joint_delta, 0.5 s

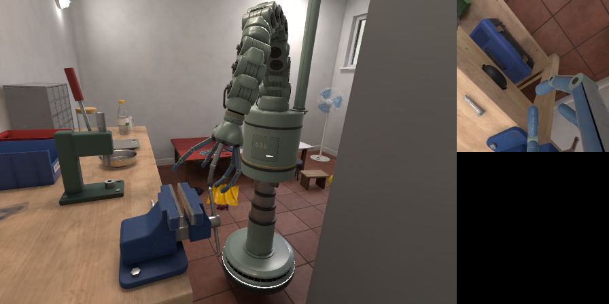R joints -8 16 7 23 -43 10 -10, 576 -57 948, 23 -20 -95, 74 67 4, 115, tips 0 -134 175, 15 -5 192, 24 34 191, -9 13 192, -117 -38 181. Torso joints 235. Camera 1134 210 1255, -88 -35 -31, -38 92 5

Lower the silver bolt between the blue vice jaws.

R564562530382794587283499t500500500i500500500m500500500r500500500l500500499 T501
